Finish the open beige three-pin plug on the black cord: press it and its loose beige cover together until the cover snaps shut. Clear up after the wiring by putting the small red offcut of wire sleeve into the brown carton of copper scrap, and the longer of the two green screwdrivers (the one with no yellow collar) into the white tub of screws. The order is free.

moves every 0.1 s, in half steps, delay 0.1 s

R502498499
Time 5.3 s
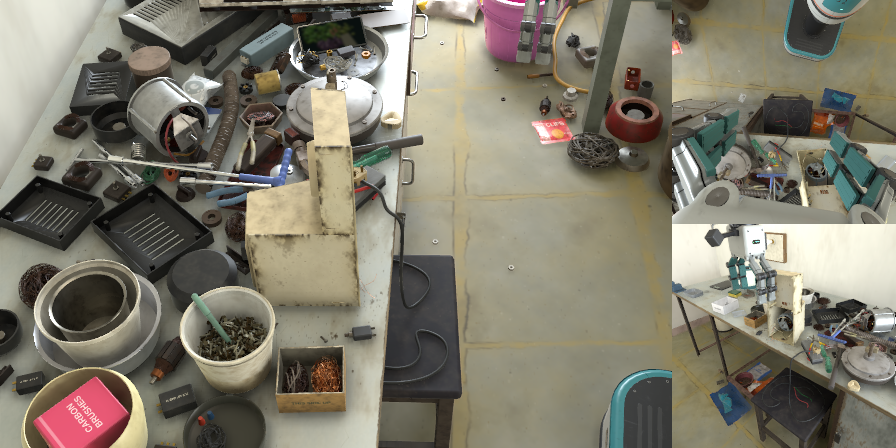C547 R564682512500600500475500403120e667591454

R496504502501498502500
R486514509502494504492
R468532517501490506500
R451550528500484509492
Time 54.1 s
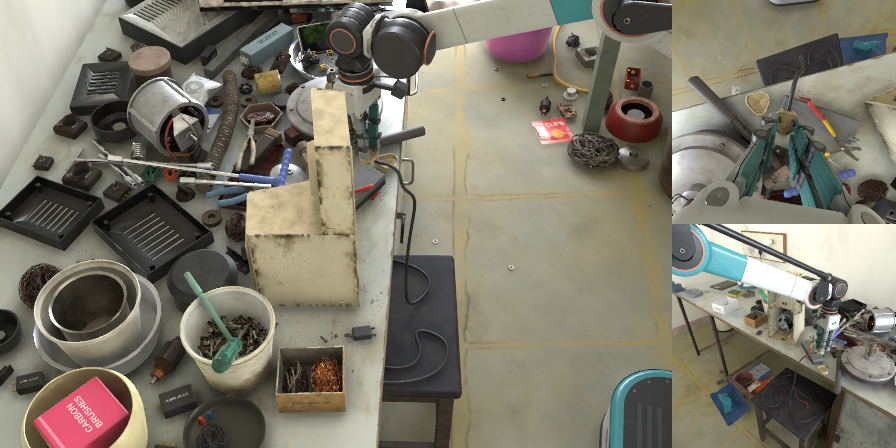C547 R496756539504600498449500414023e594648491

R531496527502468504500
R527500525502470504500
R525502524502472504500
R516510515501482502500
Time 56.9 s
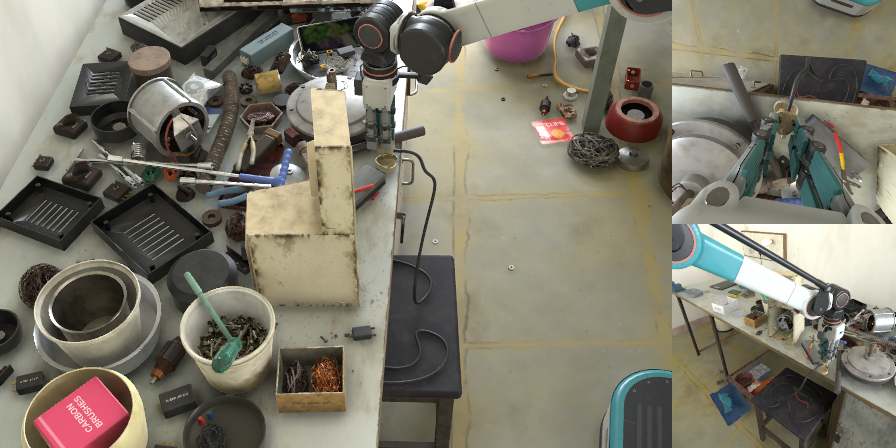C547 R504759547500600500478500403023e598645493

hold
hold
hold
hold
hold
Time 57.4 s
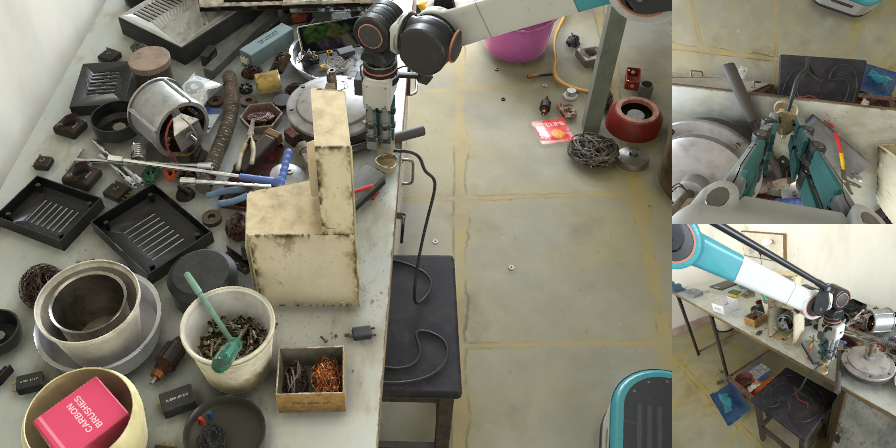C547 R504759547500600500478500403023e598645493

hold
hold
hold
hold
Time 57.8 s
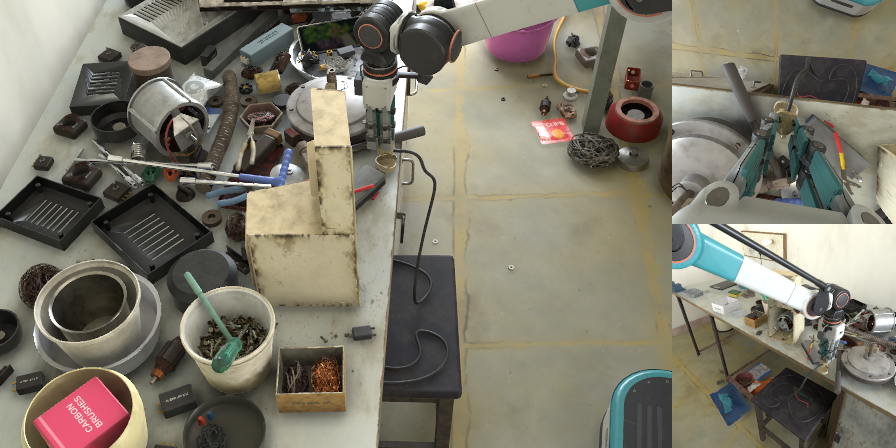C547 R504759547500600500478500403023e598645493

hold
hold
hold
hold
hold
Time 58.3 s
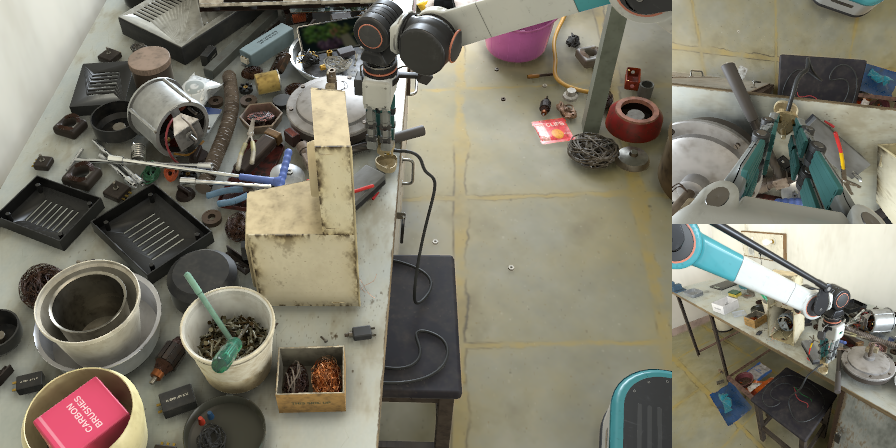C547 R504759547500600500478500403023e598645493

R501506497
R502516499
R502520499
R502520499
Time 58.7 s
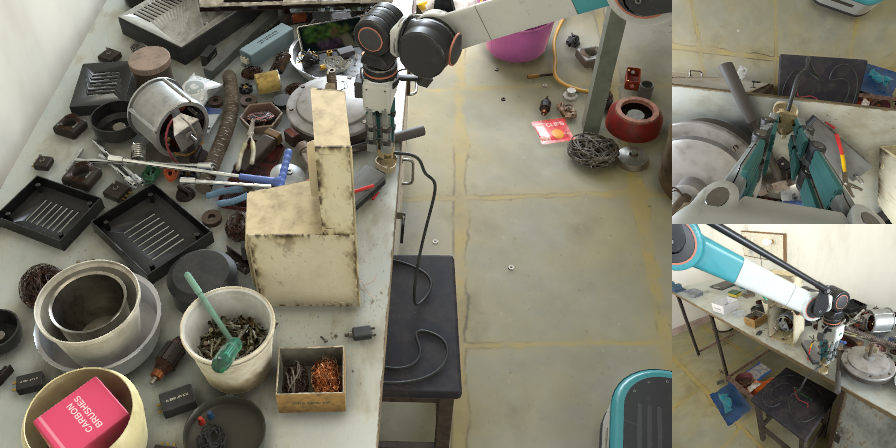C547 R504762547500600500478500403023e597647494

R504516498
R502510499
R502506499
R502506499
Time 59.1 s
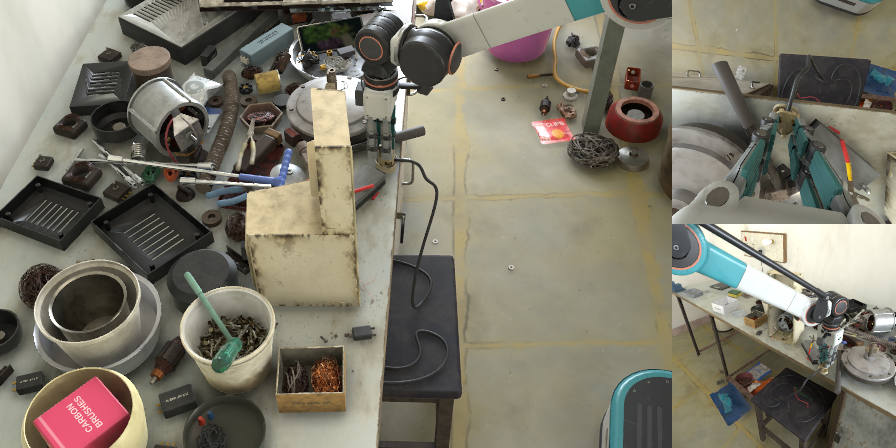C547 R504766547500600500478500403023e596649494

R501504497
hold
R502496499
hold
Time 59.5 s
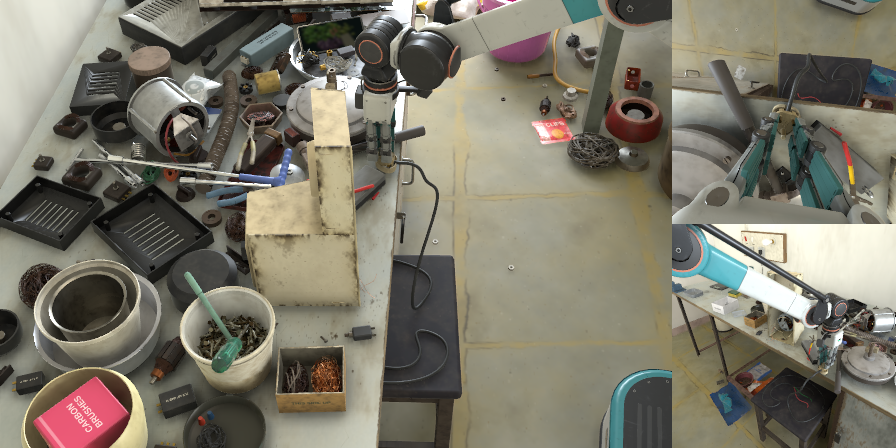C547 R504767547500600500478500403023e596649494

hold
hold
R501502497
R501508497
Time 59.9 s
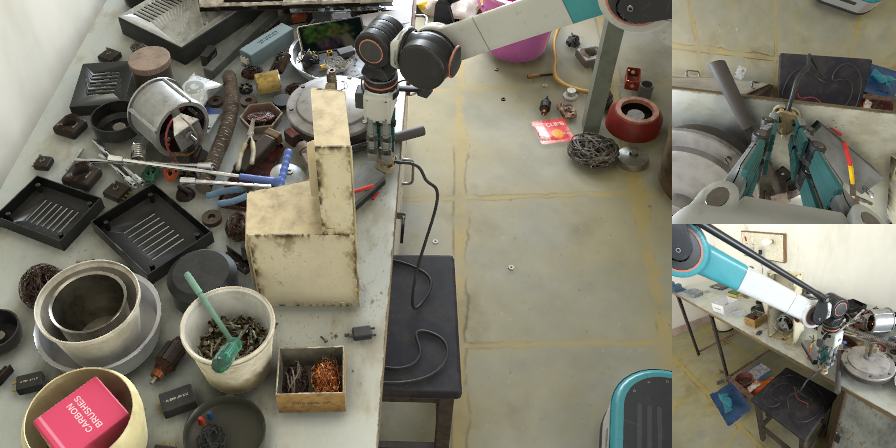C547 R504767547500600500478500403023e596649495

R502510499
R502510499
R500514500
R500520500
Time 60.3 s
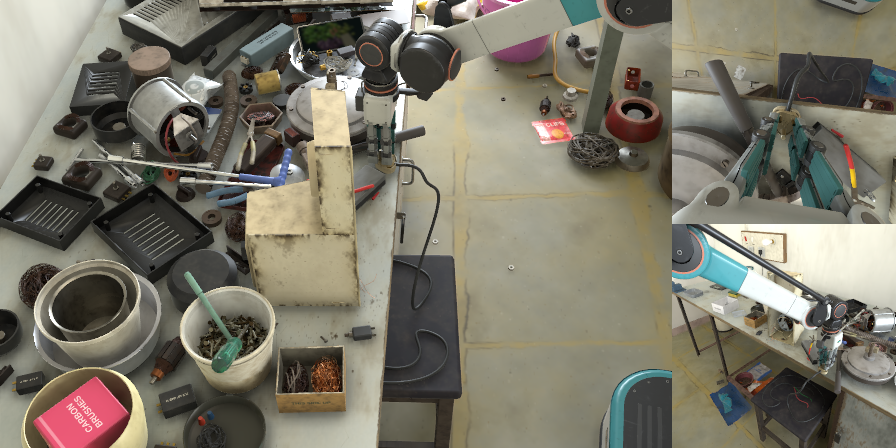C547 R504769547500600500478500403023e595651495

R500526500
R500530500
hold
hold
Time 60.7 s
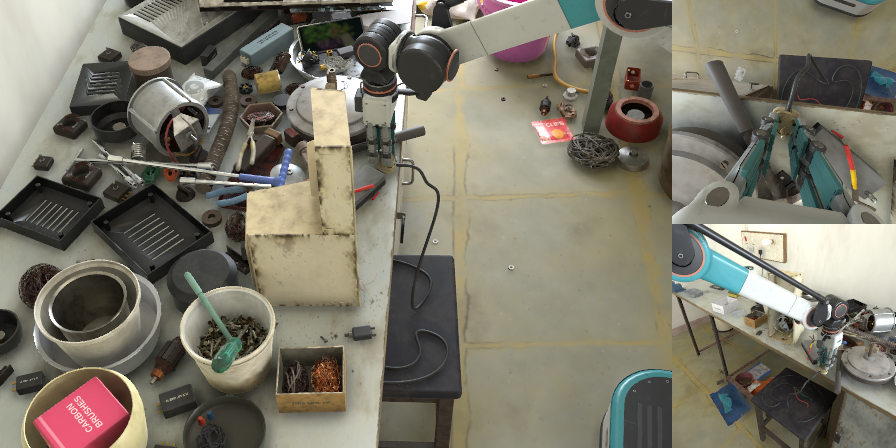C547 R504769546501600500478500403023e594652495

hold
hold
R500518500
R500508500
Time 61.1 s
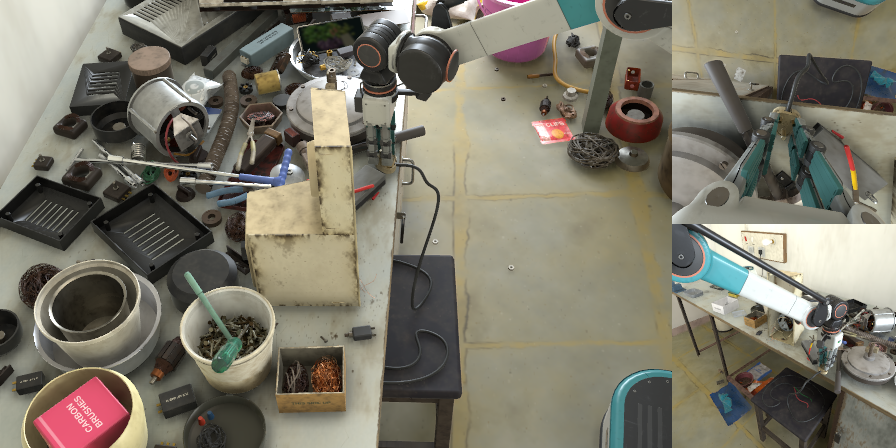C547 R504769546501600500478500403023e594652495

R500498500
R500486500
R502478499
R504474498
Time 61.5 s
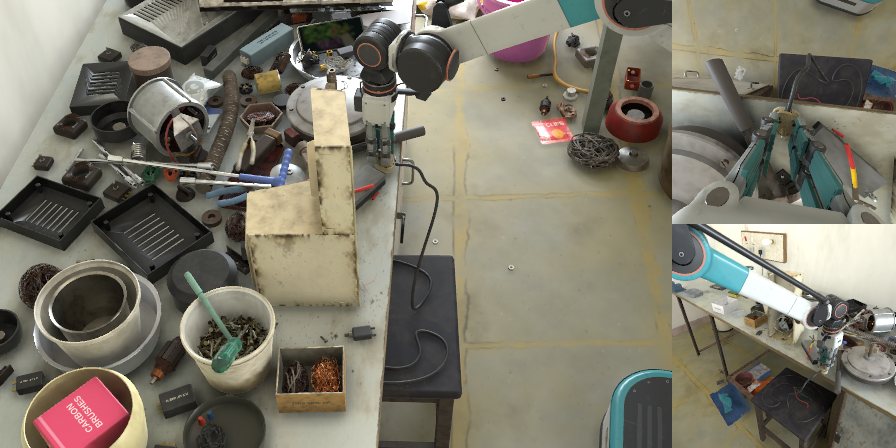C547 R503768547500600500478500403023e596650495

R504482498
R502492499
hold
hold
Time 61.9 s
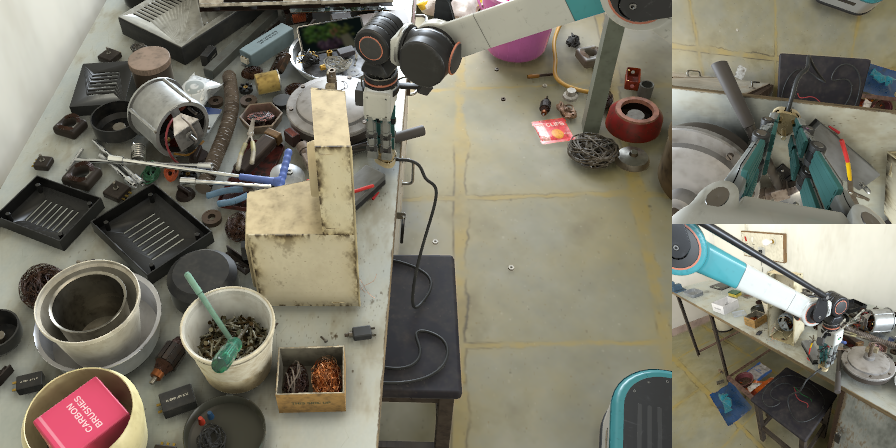C547 R504765547500600500478500403023e596648494

hold
hold
hold
hold
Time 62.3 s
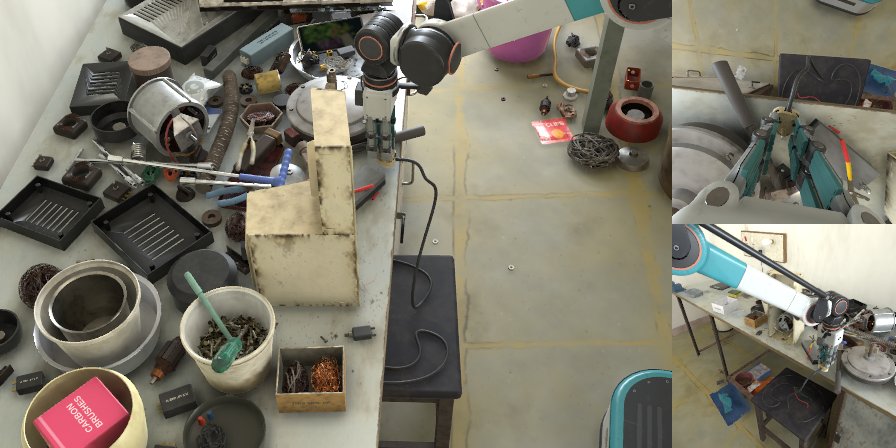C547 R504765547500600500478500403023e596648494

R496498500
R487502502
R486506502
R489510501
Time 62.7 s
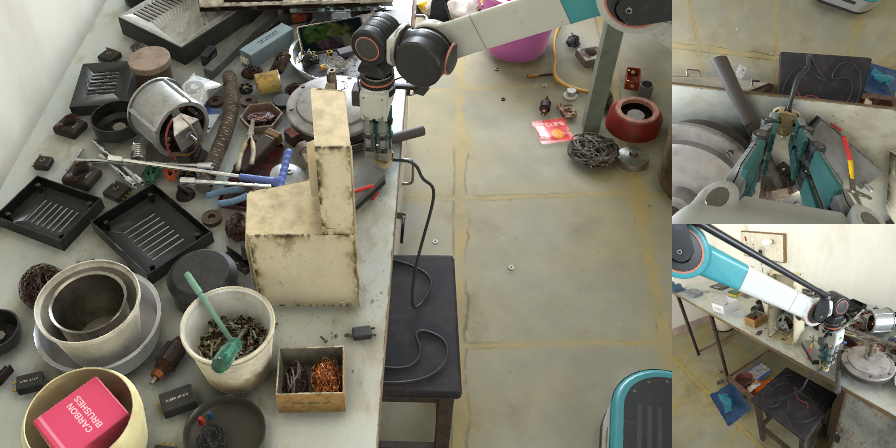C547 R501766547500600500478500403023e595651495

R496510500
R499508498
hold
hold
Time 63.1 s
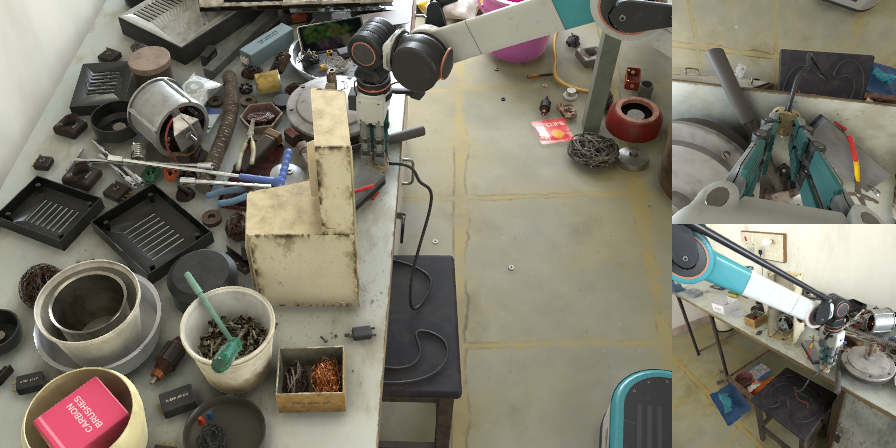C547 R500769547500600500478500403023e594653495

R502498499
R502498499
hold
hold
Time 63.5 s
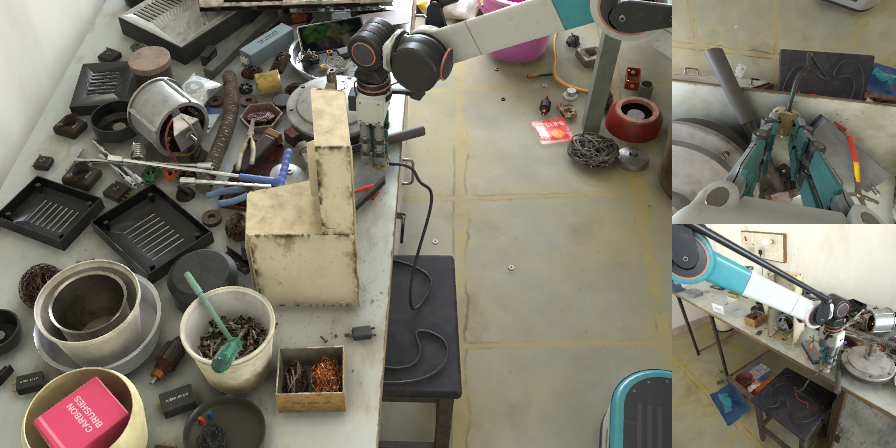C547 R500769547500600500478500403023e594653495

R502498499500500500510
hold
hold
hold
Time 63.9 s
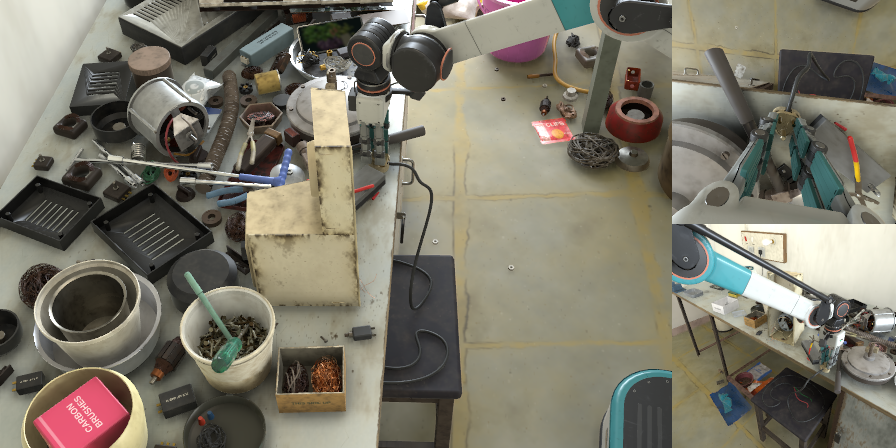C547 R500769547500600500478500403033e594653495

R502496499
R502488499
R501476497
R505462482
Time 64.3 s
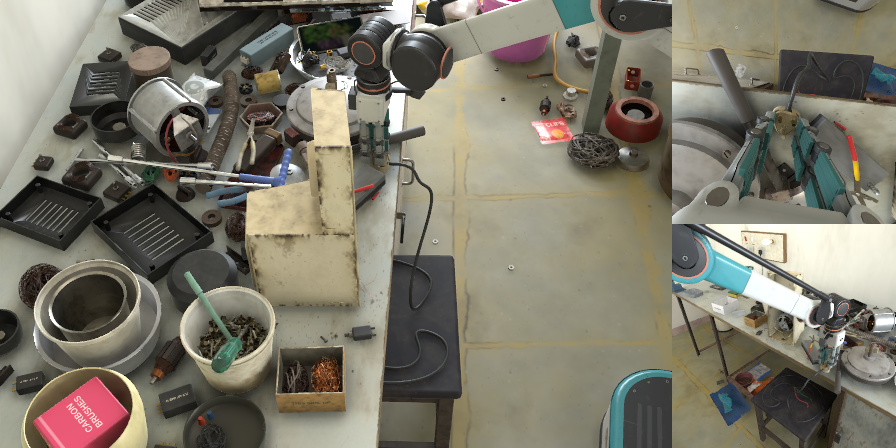C547 R500767547500600500478500403033e595652495

R509454463
R514464438502504499500
R517484421502512499509
R514498424500522500500
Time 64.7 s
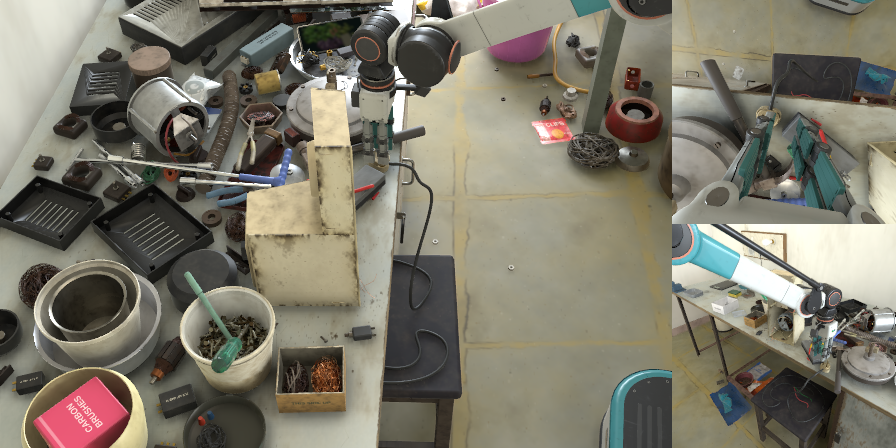C547 R503760535500600501474501404033e597641488

R513500440498530501516
R510502453497534499500
R509502460499534498505
R508502465500530500500
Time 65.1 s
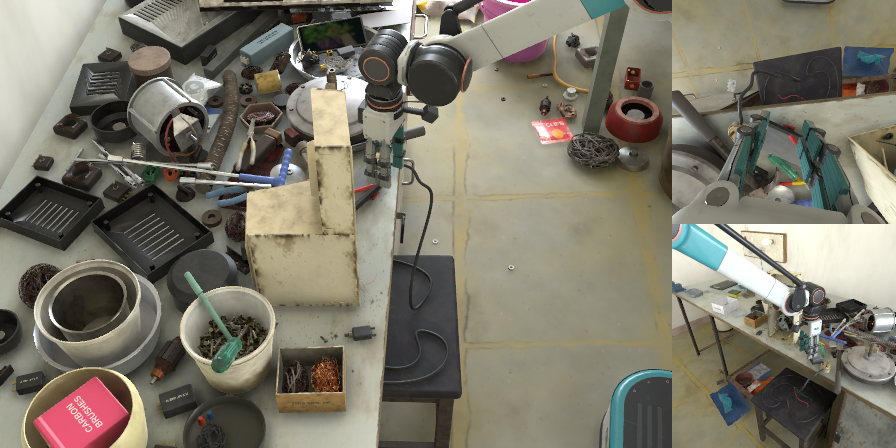C547 R505761524500600500451500413054e598637483

R508502470500528500500
R507502477500522500500
R504500485500512500500
R503498492500506500500
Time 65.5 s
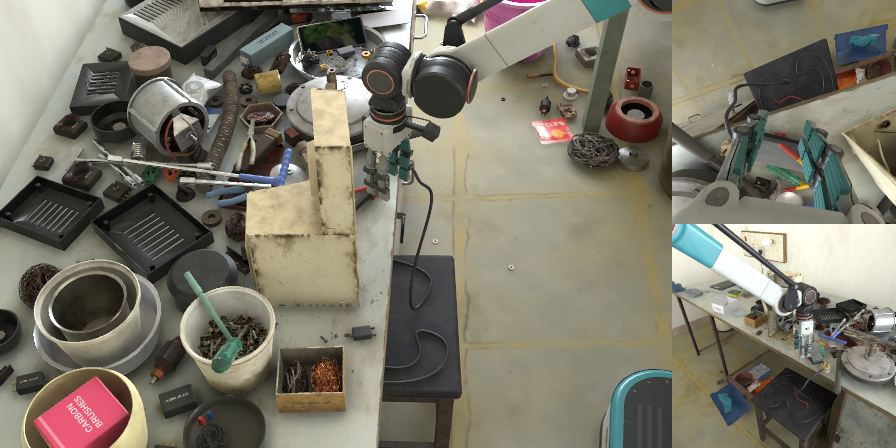C547 R506762518500600501437501422054e598636481

R504496498498502501503
hold
hold
hold
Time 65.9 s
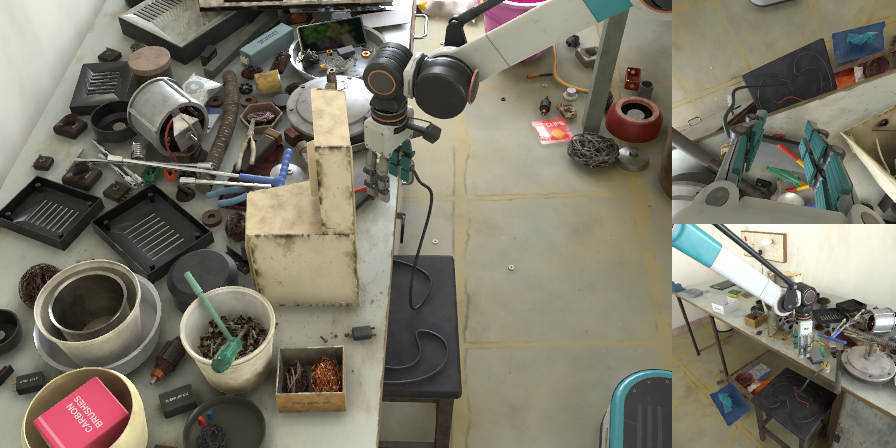C547 R506762518500600500437500423057e598635481

R500498500
hold
hold
hold
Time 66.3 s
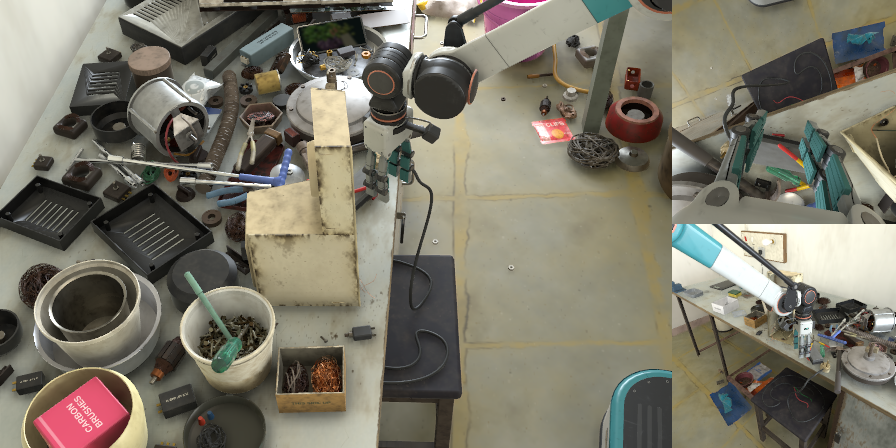C547 R506762518500600500437500423057e598636481

hold
hold
hold
hold
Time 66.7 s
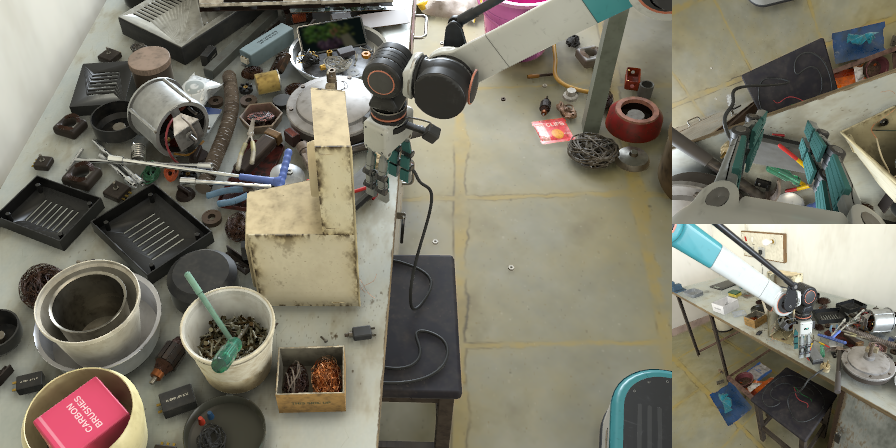C547 R506762518500600500437500423057e598636481

hold
R499510503500500500486
R496524506500500500477
R495534509
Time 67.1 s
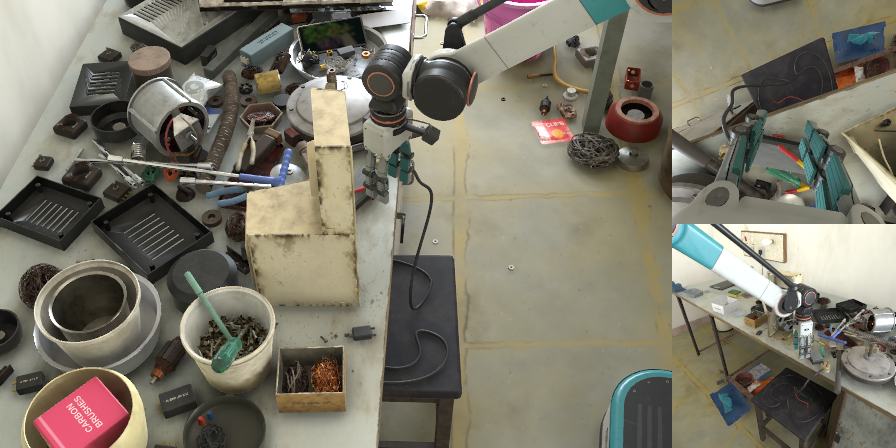C547 R506765519500600500437500423044e597638481

R497536508
R496532506
R495526504
R495516504
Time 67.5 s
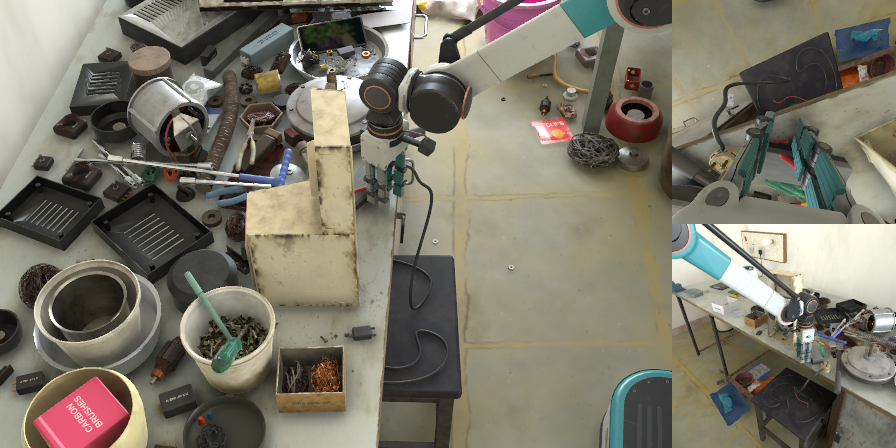C547 R504773520500600500437500423034e594644483

R495506507
hold
R500498500
R502498499502500499486
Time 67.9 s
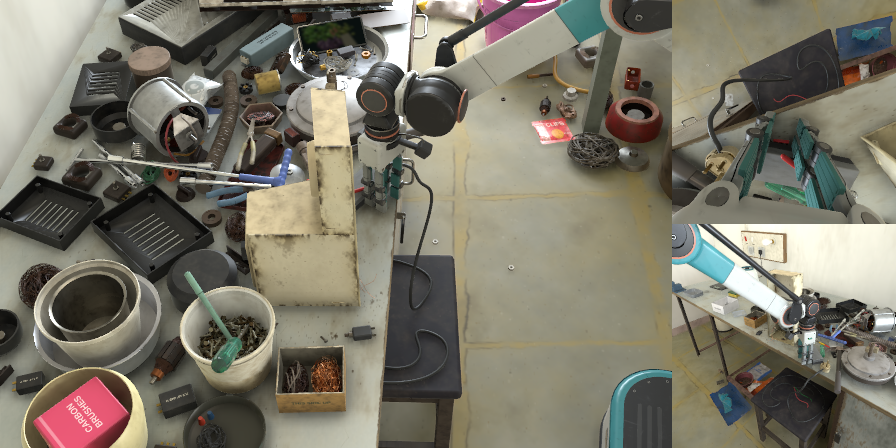C547 R503774521500600500437500423034e593645484

hold
hold
hold
hold
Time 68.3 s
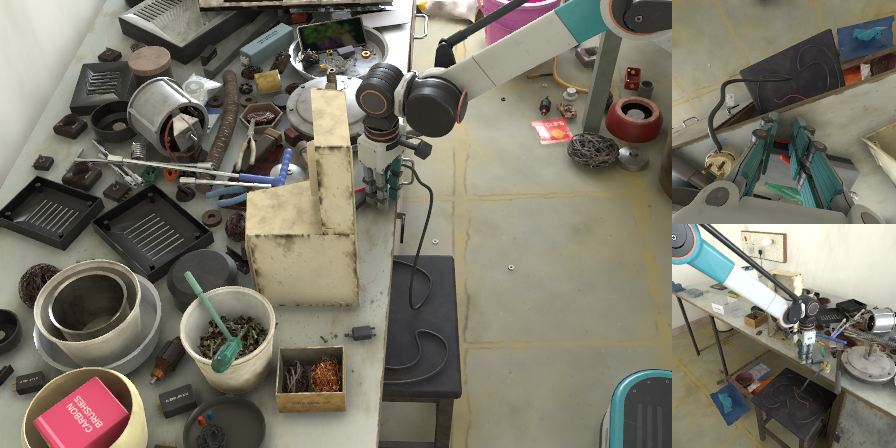C547 R503774521500600501437501423024e593645483

hold
hold
hold
hold
hold
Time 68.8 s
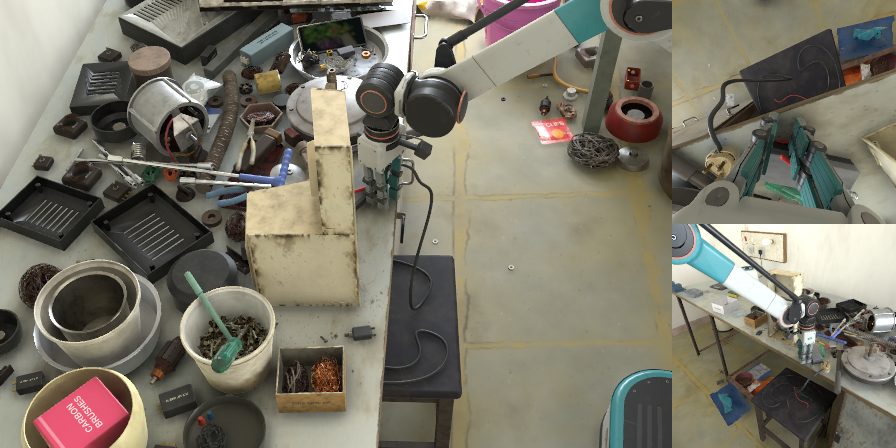C547 R503774521500600501437501423024e593645483

hold
R503498501
hold
hold
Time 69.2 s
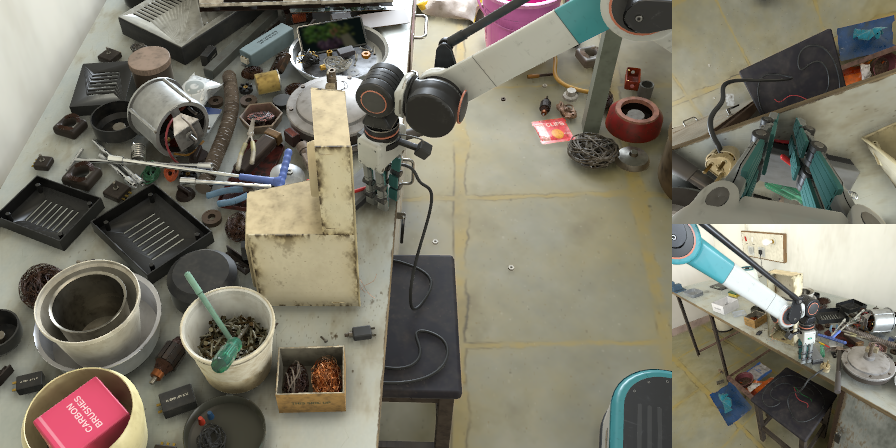C547 R504774521500600501437501423024e593645484

hold
R506494495
R512488492
R514480489
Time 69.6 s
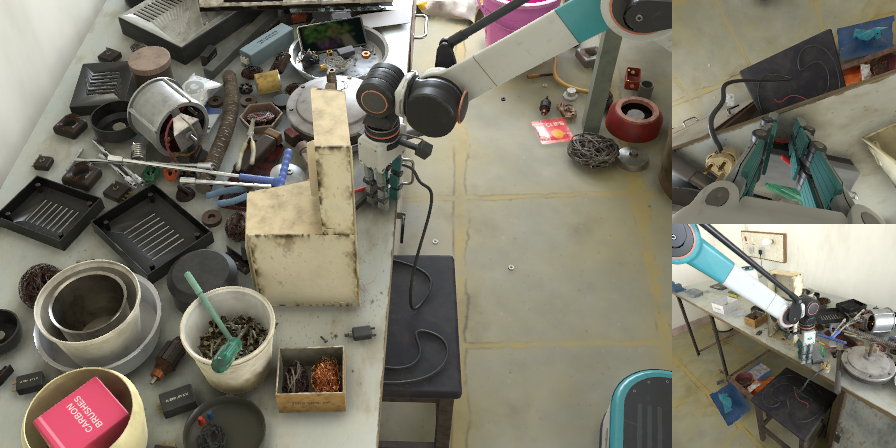C547 R504774521500600501437501423024e593644483

R514472489
R511460490
R506450495
R505456497
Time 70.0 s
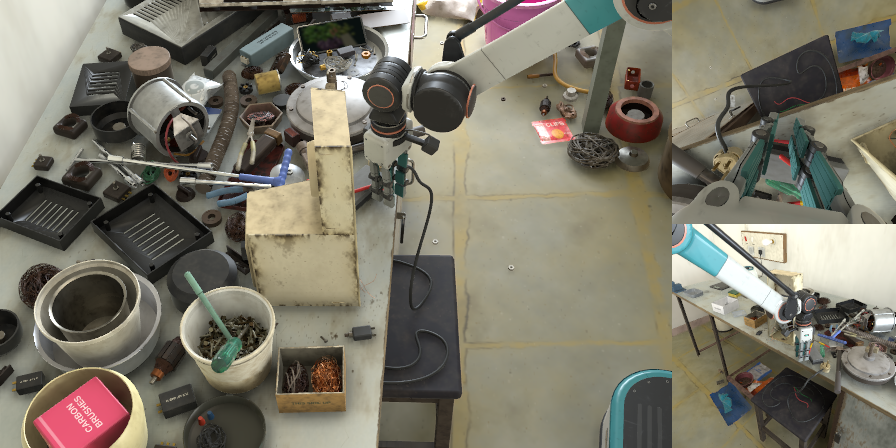C547 R507767519500600501437501423024e597637481

R504470498
R502484499
hold
hold
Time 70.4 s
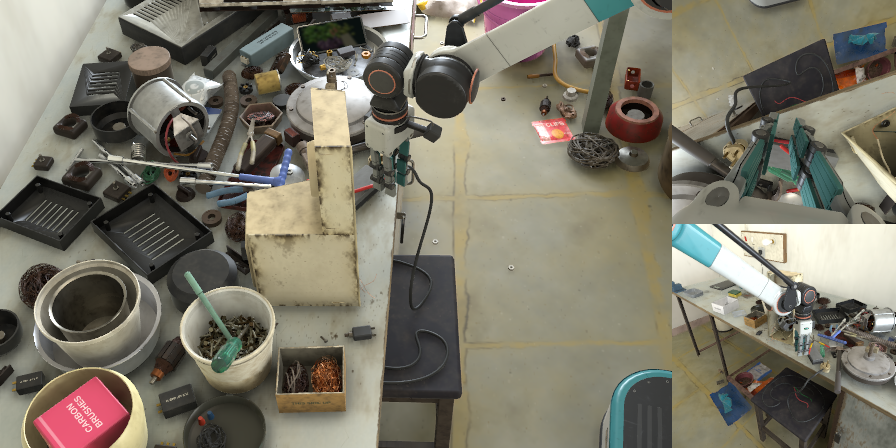C547 R507761518500600501437501423024e598635481

hold
hold
hold
R514492498
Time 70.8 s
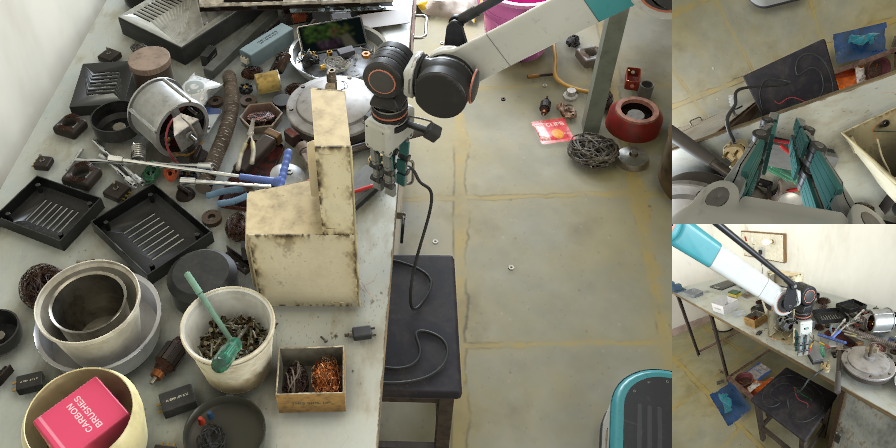C547 R507762518500600501437501423024e598635481

R530486494
R550480476498496501500
R565480455497492499500
R564484434499490498500
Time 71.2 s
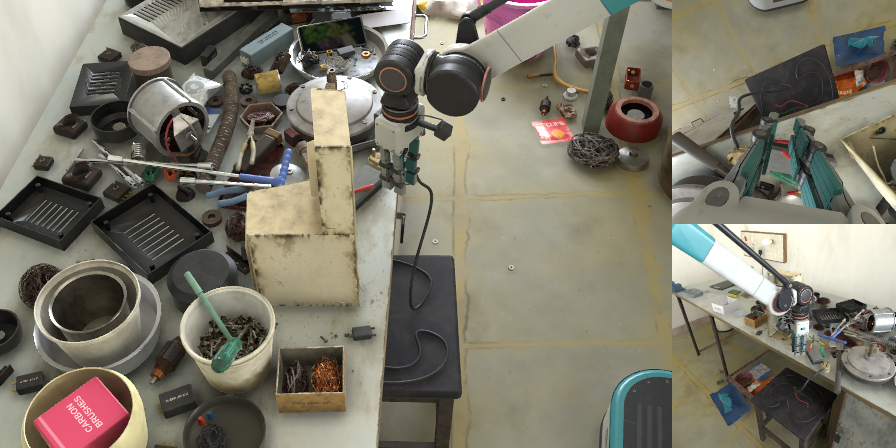C547 R515759515500600500438500421024e604627478

R555488416499488498500
R541488405498484496500
R527488400498484496500
R518488396498486496500
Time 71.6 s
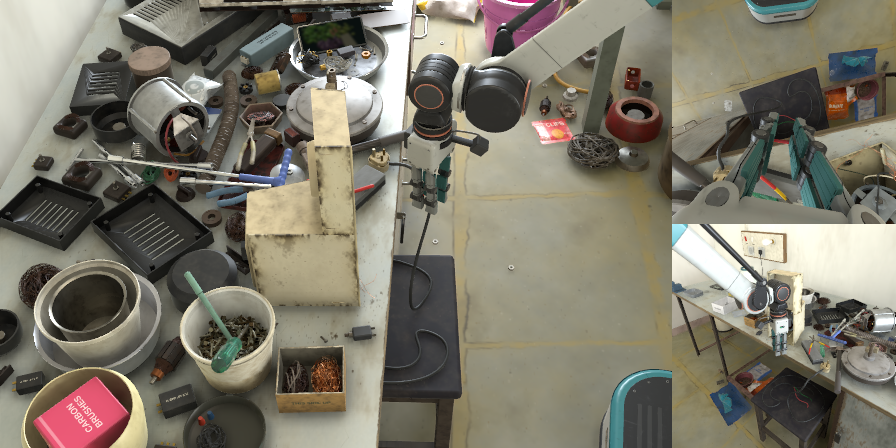C547 R526756496501600500447500415024e609619469

R514488396499486498500
R512488396497484499500
R508486396497484499500
R501486397497486499500
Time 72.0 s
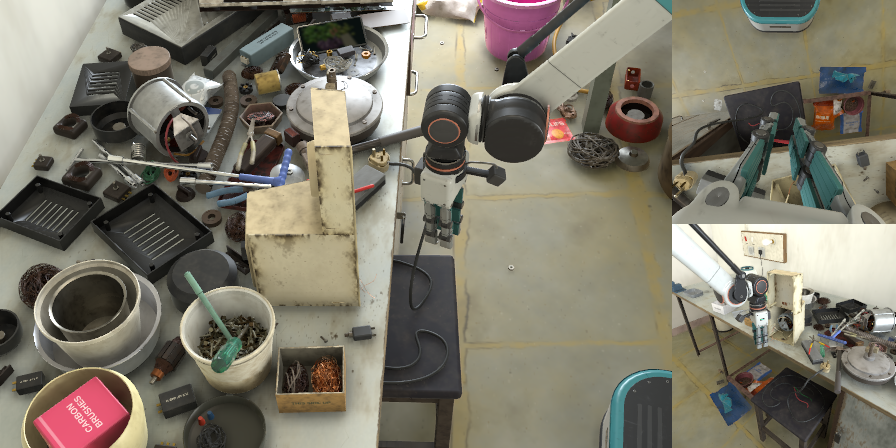C547 R529754473503600500457501410024e611615458

R495488398496486497500
R484488399496484497500
R471488403499482498500
R455488411499482498500
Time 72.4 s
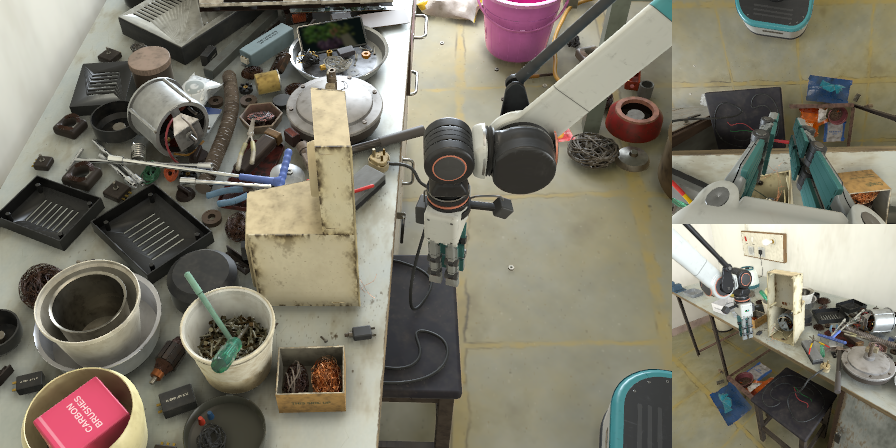C547 R526752450505600499468501405024e610615448

R441488420497484499500
R430490429497484499500
R422490440497484499500
R412492451498484501500
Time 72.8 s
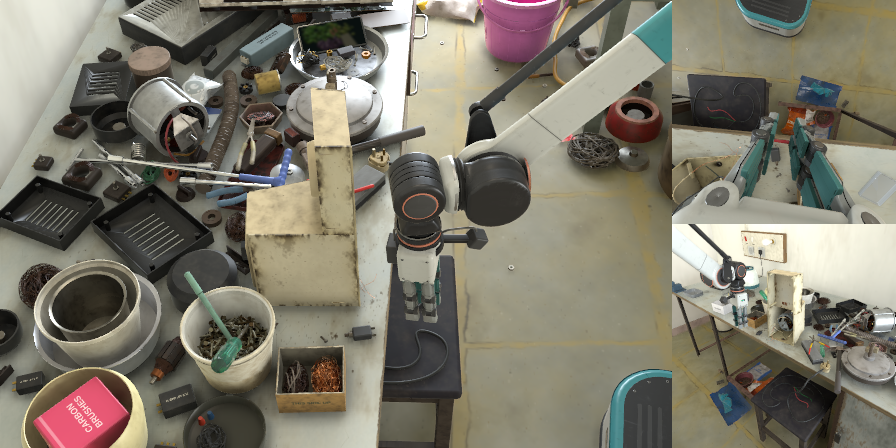C547 R512750432507600499480501402024e602622441

R407492458498486501500
R407492463500486500500
R407492463500486500500
R410494466498486501500
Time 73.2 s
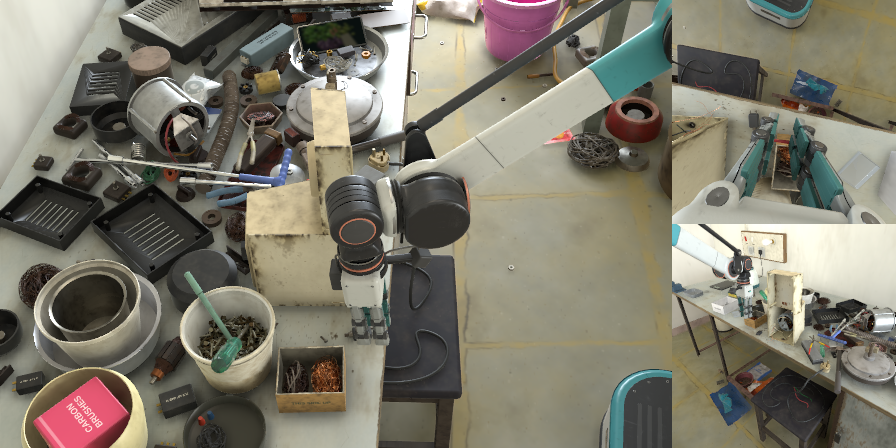C547 R491749422509600500492501400024e591637436

R419494470498488501500
R441494480499492503500
R463494489499494503500
R485496496
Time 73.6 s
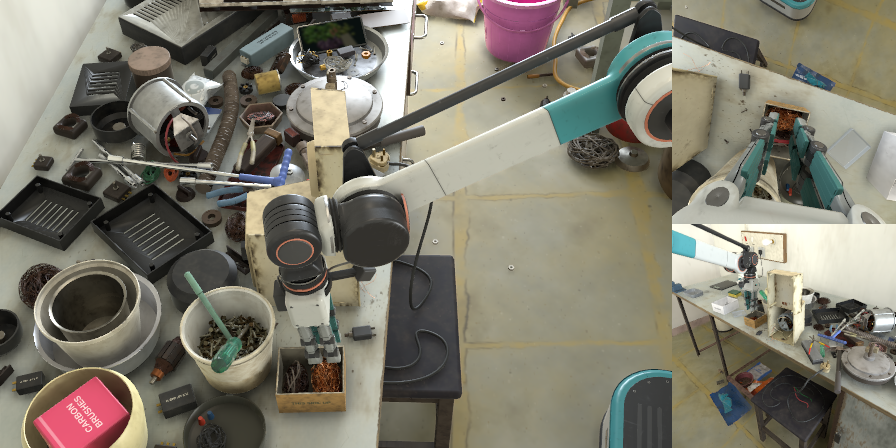C547 R475748416509600500500500400024e584651434

hold
hold
R502496504
hold
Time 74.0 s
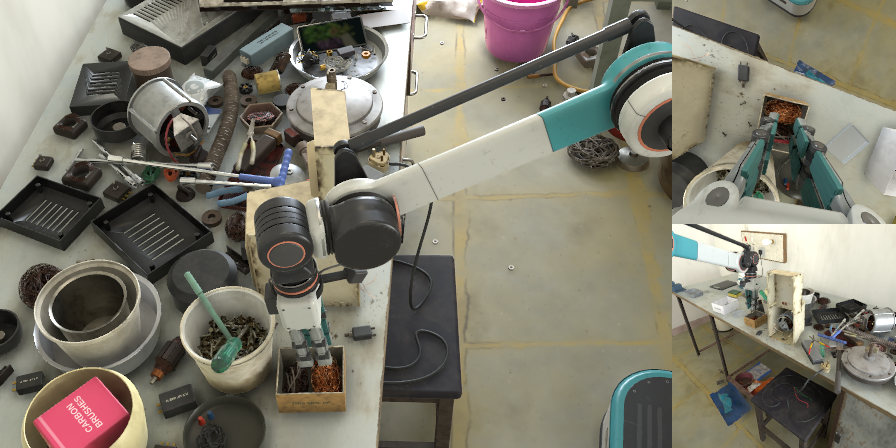C547 R474748415508600500501500400024e584651434

hold
hold
R502496504
hold
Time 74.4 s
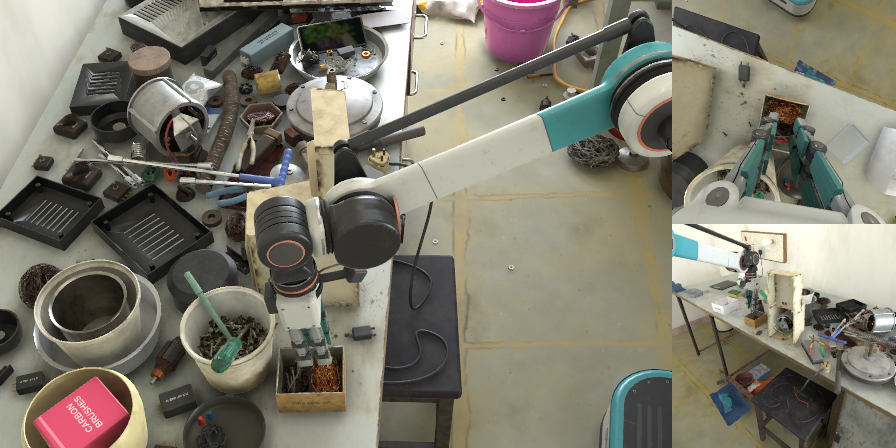C547 R474748416508600500501500400024e584651434

hold
hold
hold
hold
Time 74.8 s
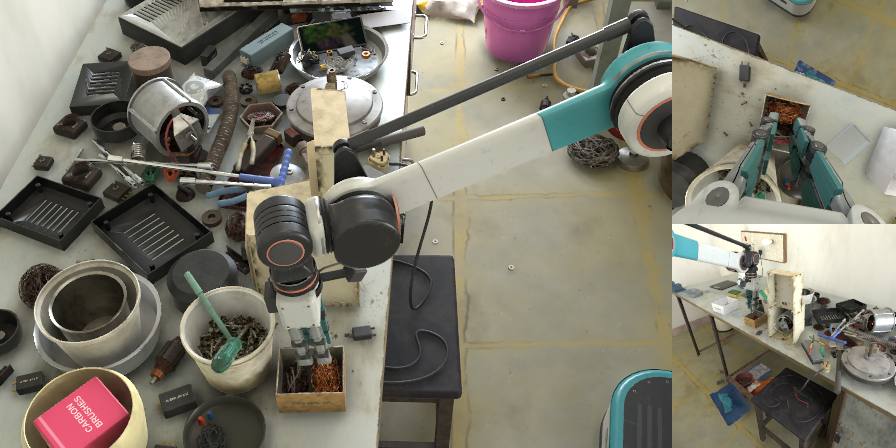C547 R474748416508600500501500400024e584651434

hold
hold
hold
hold
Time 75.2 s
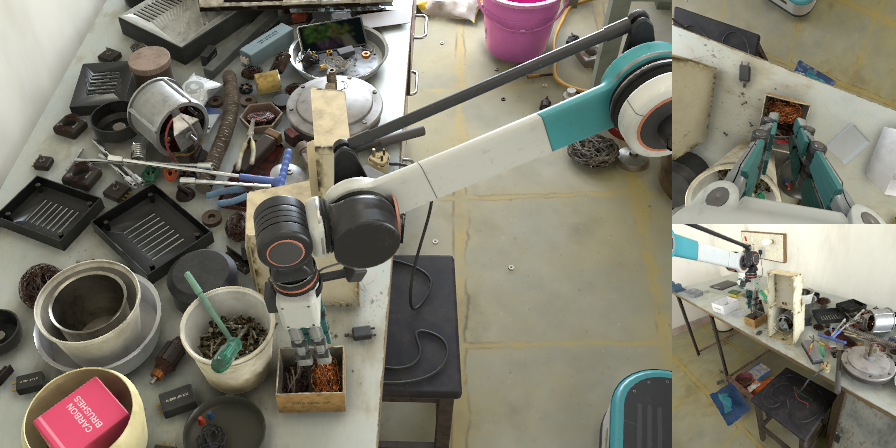C547 R474748416508600500501500400024e584651434

hold
hold
hold
hold
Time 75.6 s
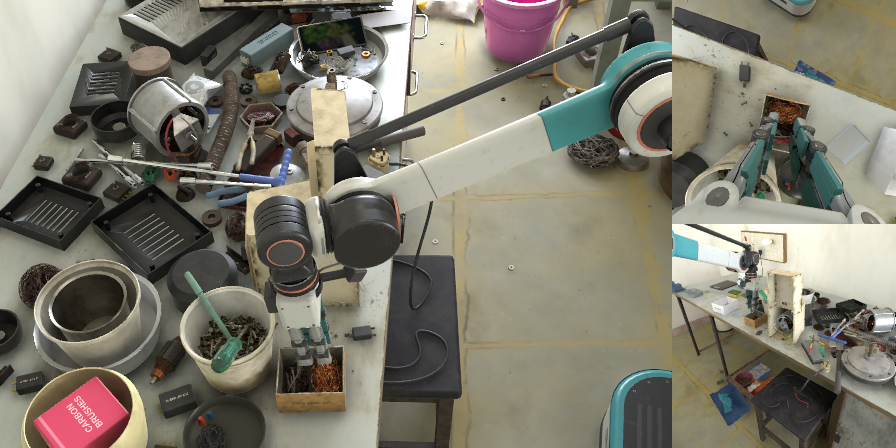C547 R474748416508600500501500400024e584651434

hold
hold
hold
hold
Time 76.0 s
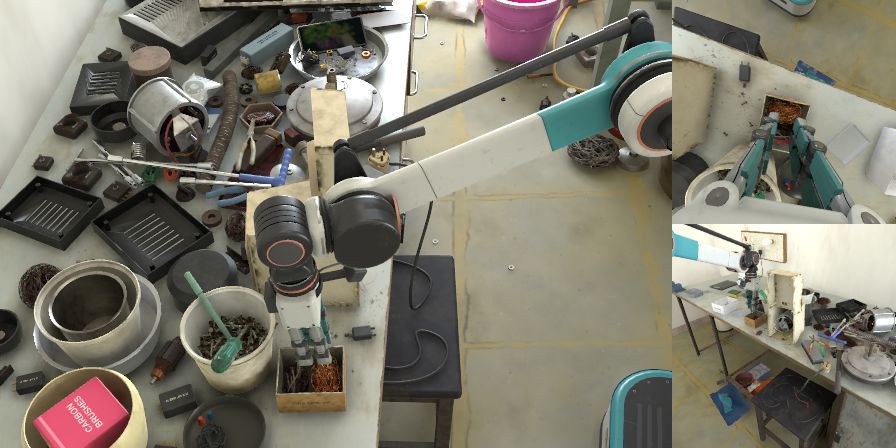C547 R474748416508600500501500400024e584651434

hold
hold
hold
hold
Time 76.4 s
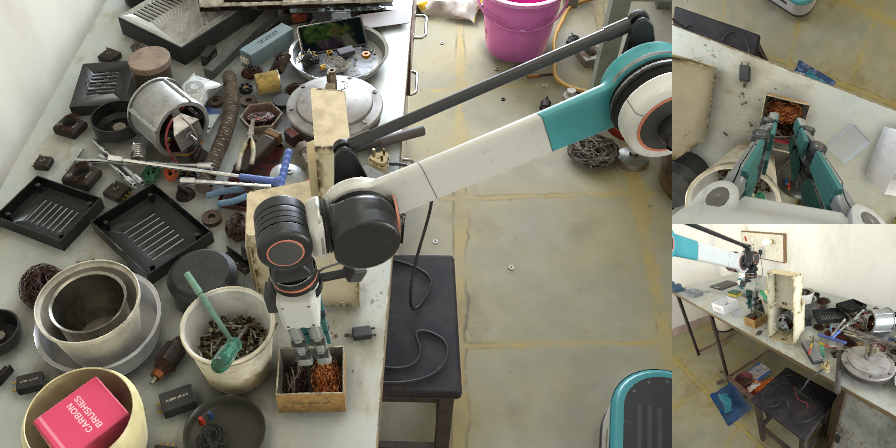C547 R474748416508600500501500400024e584651434

hold
hold
hold
hold
